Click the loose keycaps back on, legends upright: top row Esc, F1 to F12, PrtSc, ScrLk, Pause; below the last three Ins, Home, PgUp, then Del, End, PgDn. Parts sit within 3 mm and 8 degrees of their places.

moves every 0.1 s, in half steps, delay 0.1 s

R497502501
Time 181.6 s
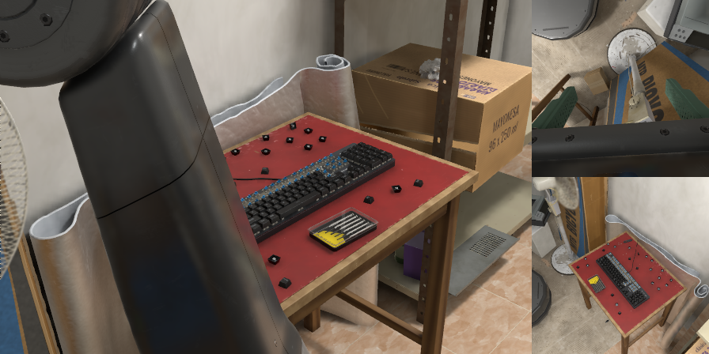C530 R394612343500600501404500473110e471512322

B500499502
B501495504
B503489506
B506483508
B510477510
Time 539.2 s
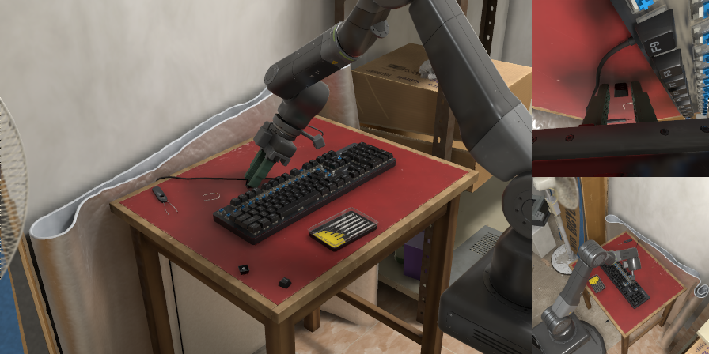C530 R481676551444581483529500404027e552557512

hold
R499500497
hold
hold
R500498500
hold
R501498498500500500489
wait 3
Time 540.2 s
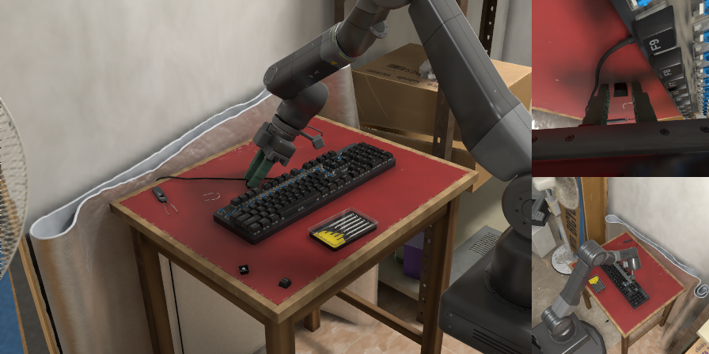C530 R481676551444581483529500404021e552557512

hold
hold
hold
R501496498502500494500
R503490499504500486500
R504488498508500469500
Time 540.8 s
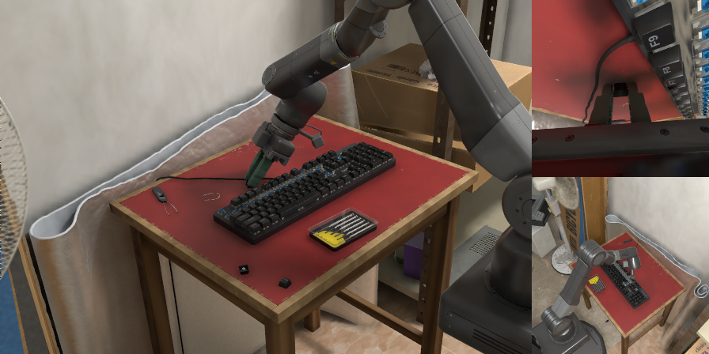C530 R481675551448584484529500404018e551557511

R507490497514498449500
R508494496520498437500
R508496498521500432500
R508498498521502432500
R510500499522500431500
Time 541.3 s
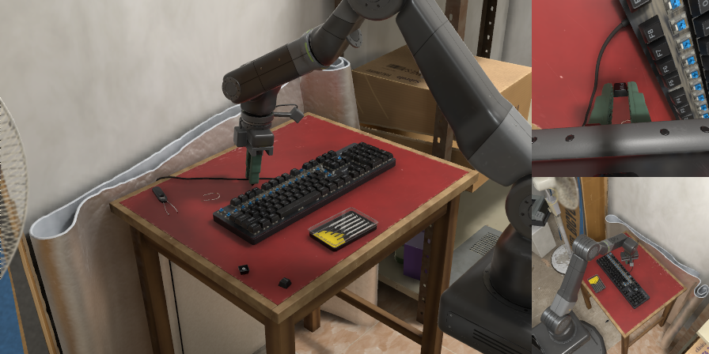C530 R483674551500600499529499404018e540561501

R510500499522500431500
R510502499522500431500
R510504499520500434500
R511508498519500438500
R510510499515500452500
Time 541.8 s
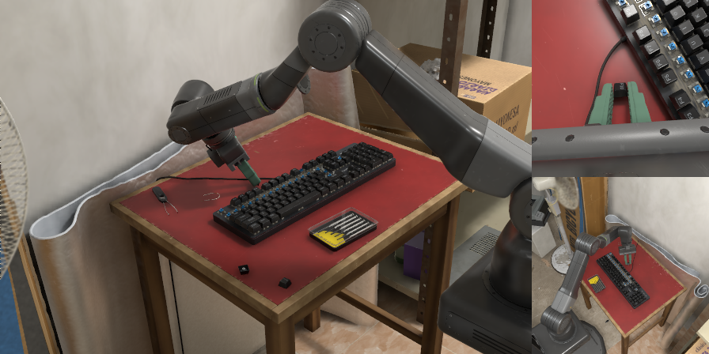C530 R485674551557580517529500404018e520582498

R507512500507498471500
R507508500502500487500
R504502498501500496500
R503500499500500500497
hold
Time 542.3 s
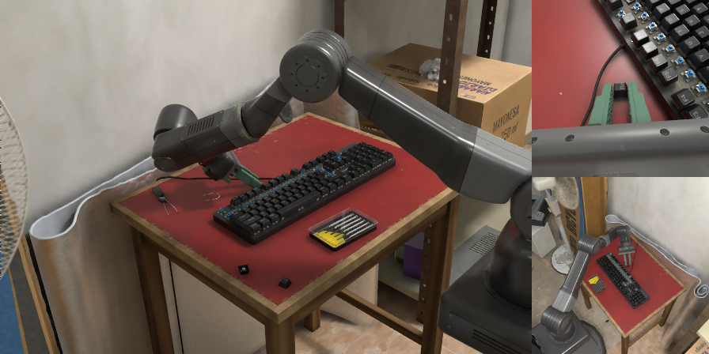C530 R485676551567571521529500404018e515590498

hold
hold
hold
R503500499500500500509
hold
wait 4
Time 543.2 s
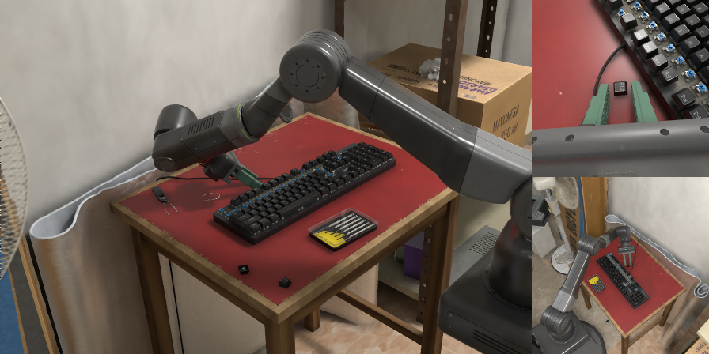C530 R485676551567571521529500404027e515590498

hold
R503500499499500502500
R506500502494500516500
R512498503490500529500
R517498504490502537500
R514498504491502535500
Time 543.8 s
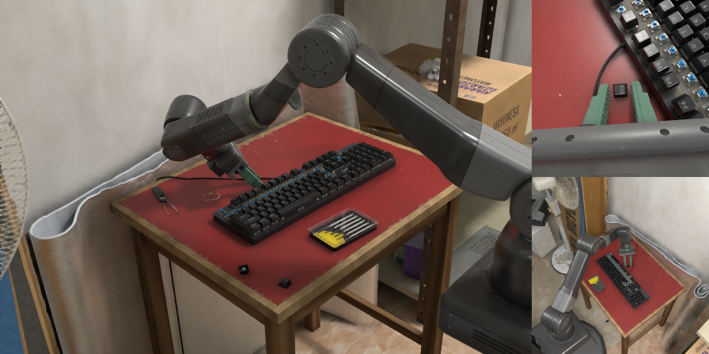C530 R487676551557581517529500404027e519584498

R508496503493500522500
R504496501497500508500
hold
hold
hold
hold
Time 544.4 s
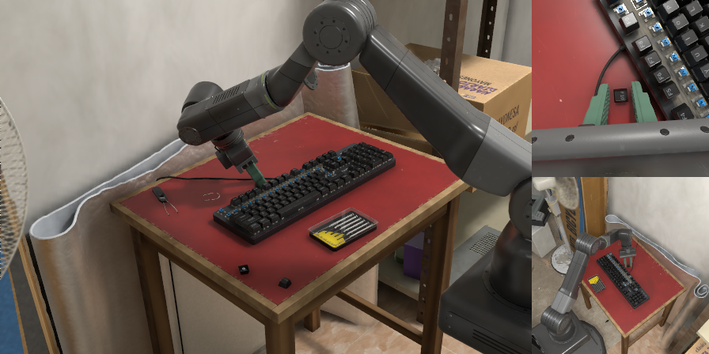C530 R488676552546588514528500404027e525575499

R502498501
hold
hold
hold
R503498499500500500487
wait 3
R502496501
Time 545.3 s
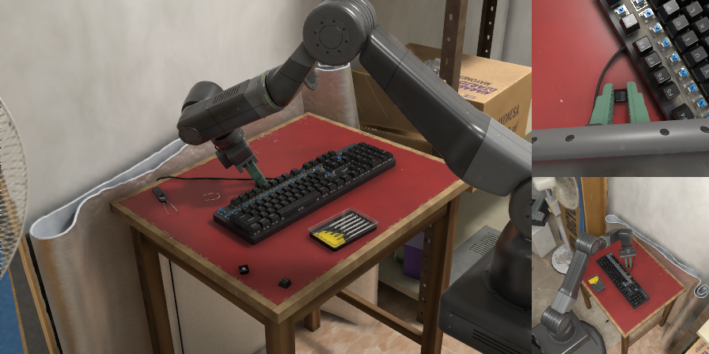C530 R488676552546588514528500404016e525575499

R502488501500500500497
R504478501500506500500
R507470500500518500500
R512464501500536500500
R516462501500552500500
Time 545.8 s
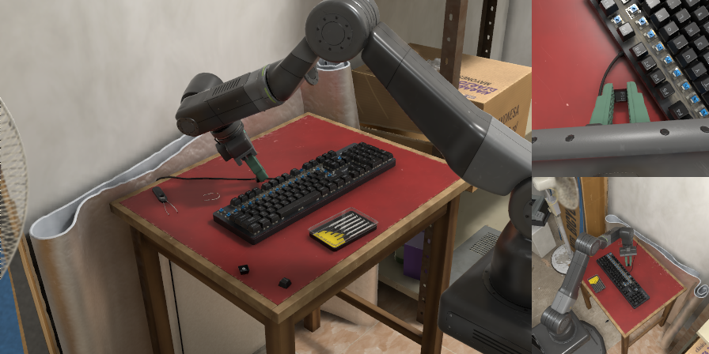C530 R489670552547588507515500401016e527574501

R519464503500562500500
R519470503500566500500
R521474502499568502500
R521478502497568501500
R519480503498568499500
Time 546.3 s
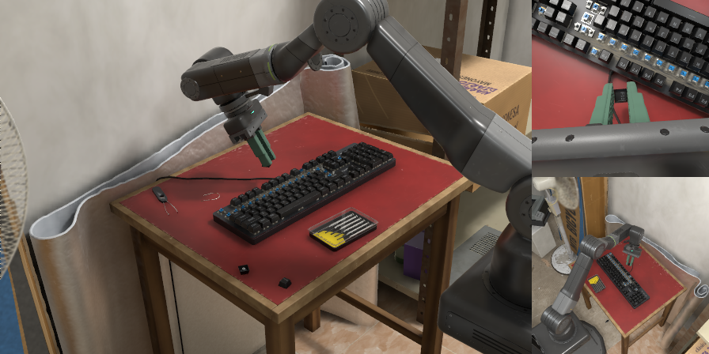C530 R494663552543588479456500410016e532573509

R519484503500568500500
R521486502500566500500
R521488502500566500500
R518490502500568500500
R518490502499568502500
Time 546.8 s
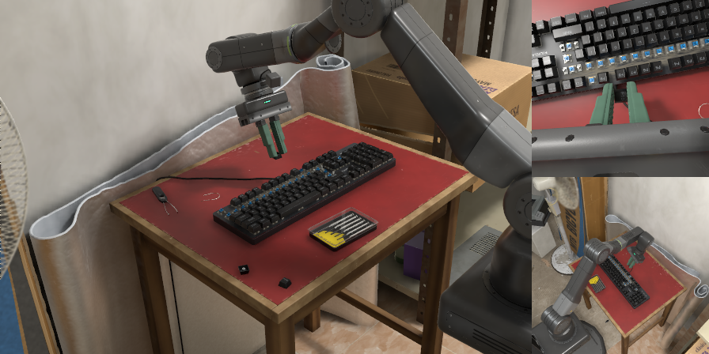C530 R499660553522588458412500453016e541567515

R519494501499566502500
R521496502500566500500
R518498502500568500500
R518500502500568500500
R519502503500566500500
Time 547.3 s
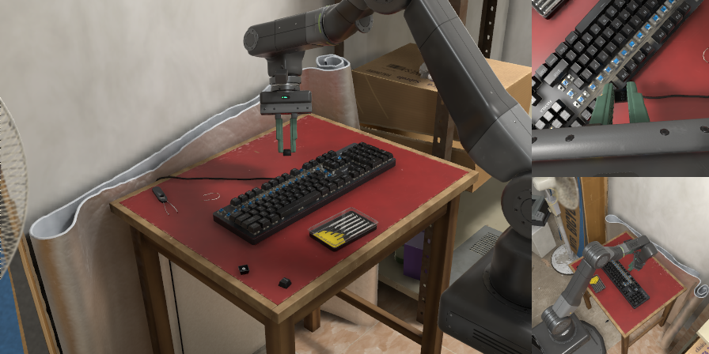C530 R504659554493588453401500514016e553559516

R521504502500566500500
R521510502500566500500
R519518501500566500500
R516526501500556500500
R512528501500540500500
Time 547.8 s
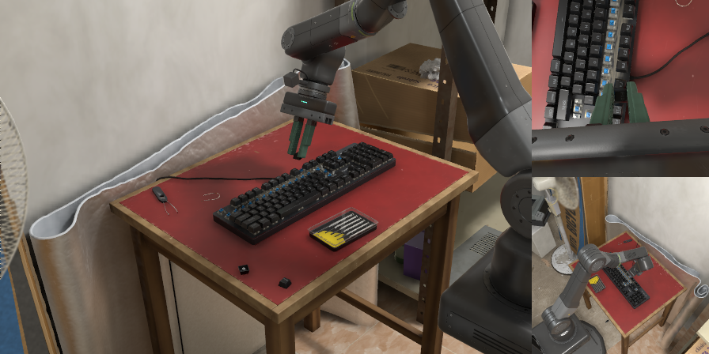C530 R508663554468588465426500567016e563551513

R506520502500522500500
R503508499500508500500
hold
hold
hold
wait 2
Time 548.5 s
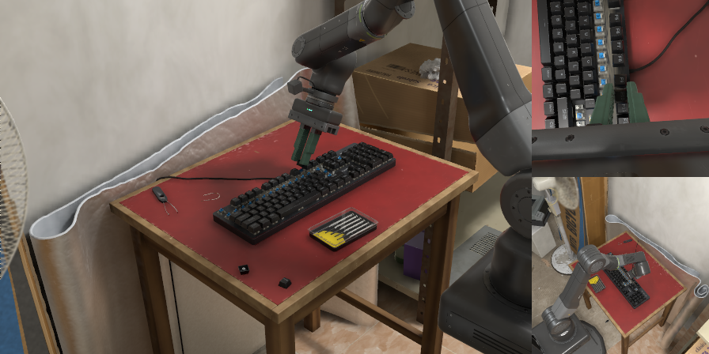C530 R509666555465588468433500574016e564551513

R499500497
hold
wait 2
R501502498500502500500
R499506497
R499510497502502501500
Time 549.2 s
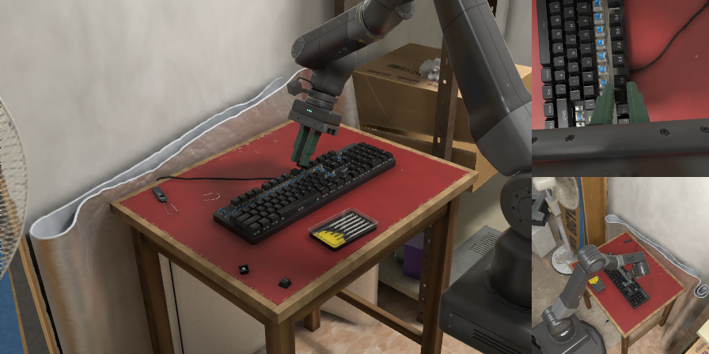C530 R509667554465588468433500575016e564551513

R498512499
R501510498
R501506498
hold
hold
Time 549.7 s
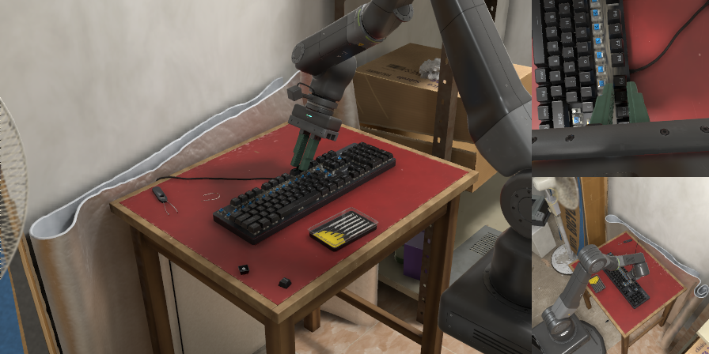C530 R509670554464588469434500575016e563552514

hold
R501498498500500500504
hold
R501496498
R501492498
R501488498
R500488500
R500490500
R501494498
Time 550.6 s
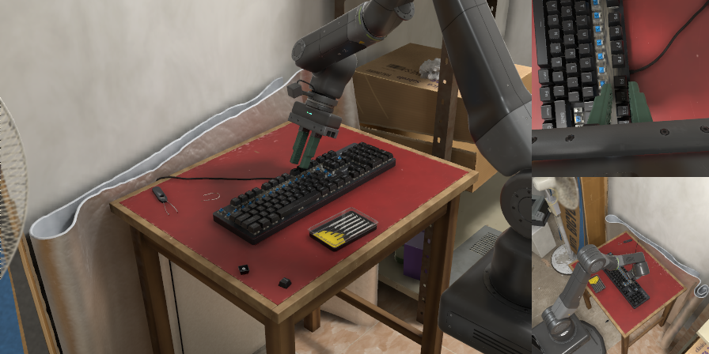C530 R509668554464588469434500575020e564551513

hold
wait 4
R501498498500500500480
hold
hold
hold
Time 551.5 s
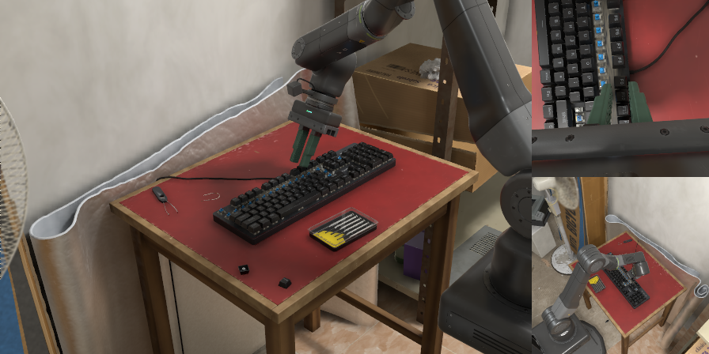C530 R509667554464588469434500575001e564551513

hold
hold
R500502500
R500506500
R501514498
R501520498
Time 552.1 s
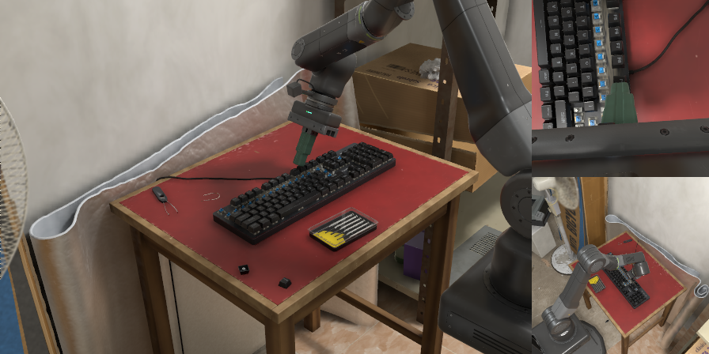C530 R508668554464588469434500575000e563552514

R501520498
R503520499
R503516499
R501506498
R501494498
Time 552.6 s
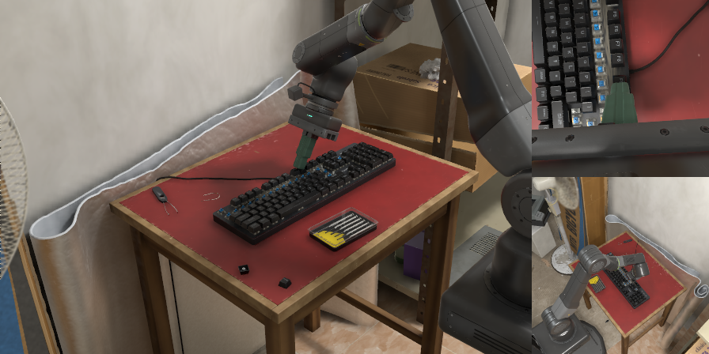C530 R509669554463587468434499575000e563552515

R501484498
R501480498
R501486498
hold
hold
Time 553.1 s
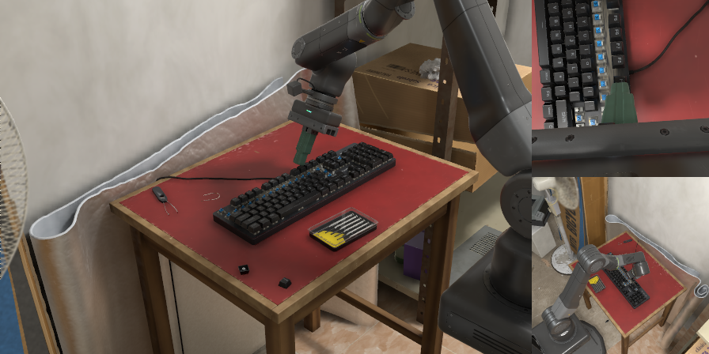C530 R509667554464588469434500575000e564551513

hold
R493492474507492493527
R482484445514480486500
R469482410524466478500
R461488385532456473500
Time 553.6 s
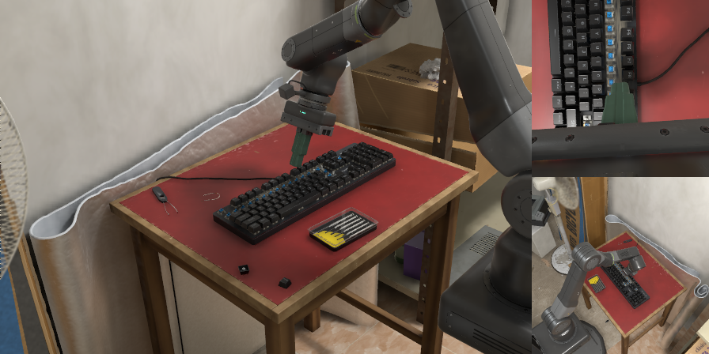C530 R505664544477594474424500565003e561547503

R455492372539452473500
R455498372543450476500
R457502373545450479500
R459506374546452485500
R459508374545452489500
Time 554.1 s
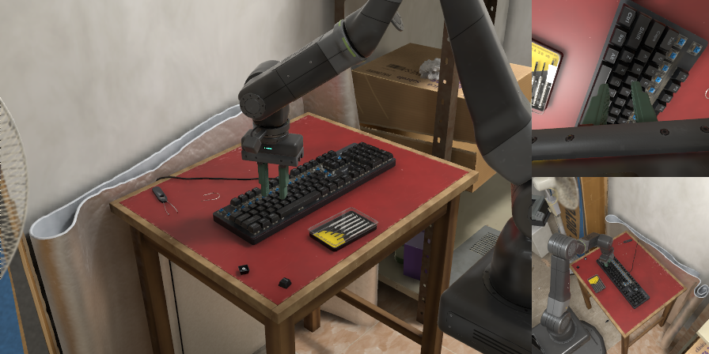C530 R493664510502600509403500525027e554544475

R458512376545450494500
R458516376546450499500
R460520380545454501500
R468524404536462504500
R477524434526472505500
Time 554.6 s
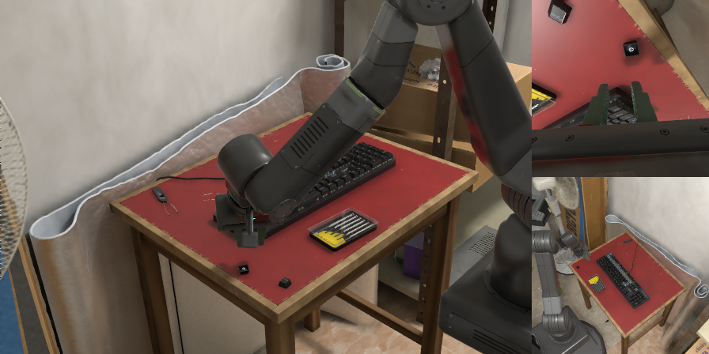C530 R481669478492588548402500482027e546549451

R489514469512486503500
R497504491
hold
hold
hold
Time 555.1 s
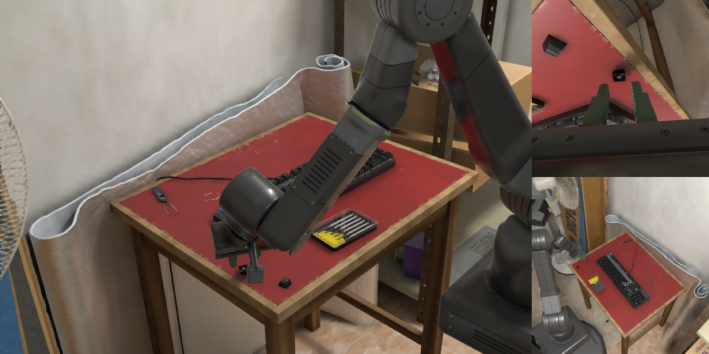C530 R480671474488585552403500476027e545550447

hold
R503498502
R504498505
hold
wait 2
R502512501
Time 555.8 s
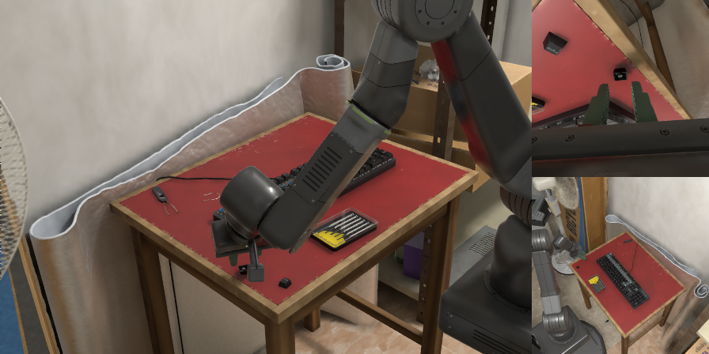C530 R480671475488585551403500476027e545550448

R502524501500498500500
R501526503
R502522501
R502512501
hold
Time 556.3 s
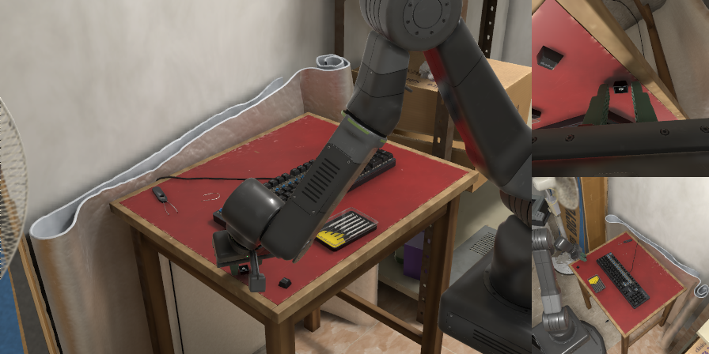C530 R480677475487585551403500476027e541553447

hold
hold
R502500501500500500488
hold
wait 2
R506494499496500499500
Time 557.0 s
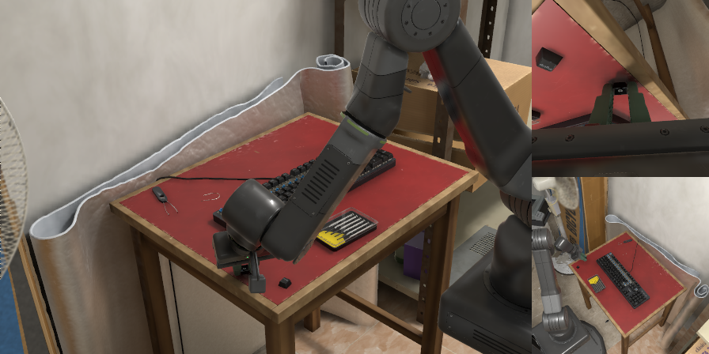C530 R480677475487585551403500476018e541553447

R512490501488502499500
R526486505473508494500
R542488509454514489500
R553490511440516489500
R557492509436518491500
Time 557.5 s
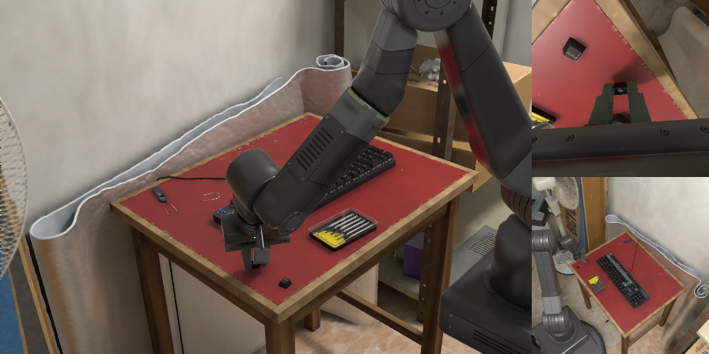C530 R488674477496597523401500484018e549546456

R558496507433518492500
R558498507432518493500
R557498509433518496500
R558500510433518499500
R557504509435518500500
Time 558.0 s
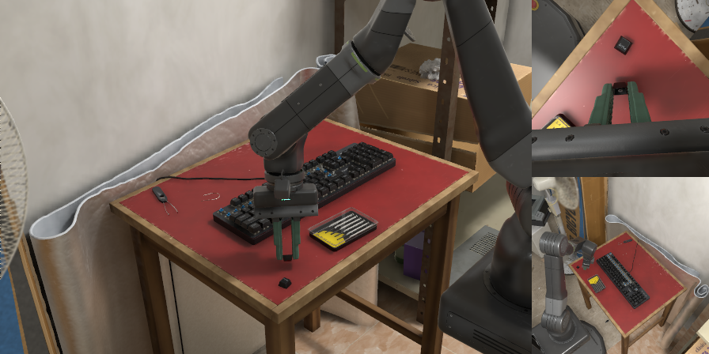C530 R503674479499593464400499501018e553544475

R550508507441516502500
R537510505458512501500
R519510503478506500500
R510506499491502499500
hold
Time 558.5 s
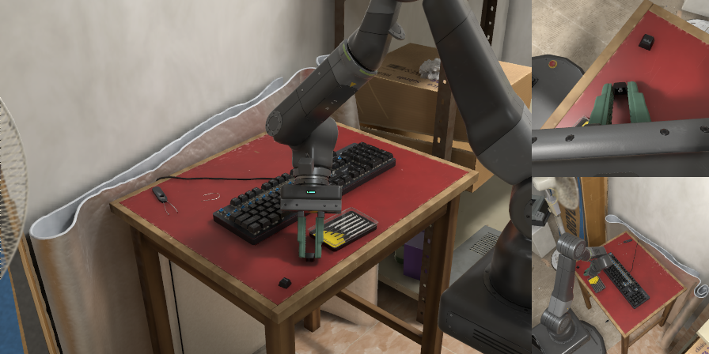C530 R511676480494577436401500510018e550549489

R503500499
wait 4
R502498497
hold
hold
hold
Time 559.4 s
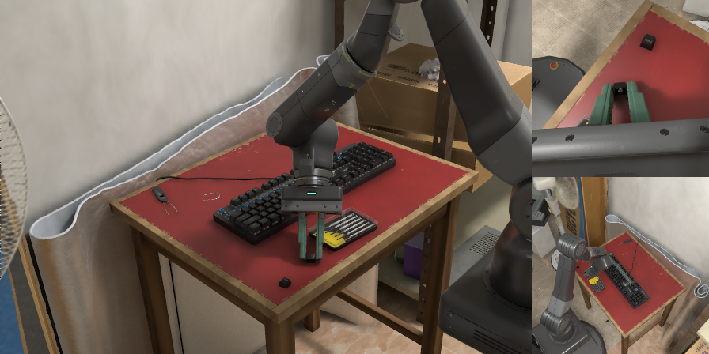C530 R511676480494577436401500510018e550549489

R502500501499500502509
hold
hold
R501498498
hold
hold
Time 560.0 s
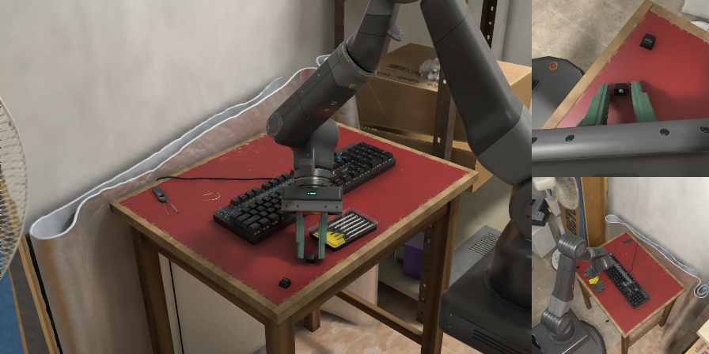C530 R511676480493576436401500510027e550549489

R503498499510500499500
R503494499524500497500
R504492498542500494500
R504492498559500494500
R503494499569500493500
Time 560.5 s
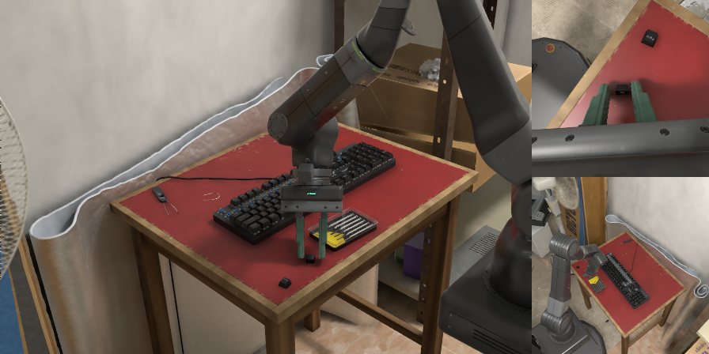C530 R511675480497592460401501510027e556542477

R503494499572500493500
R501496498572500493500
R501498498572500493500
R500502500572500493500
R500504500572500493500
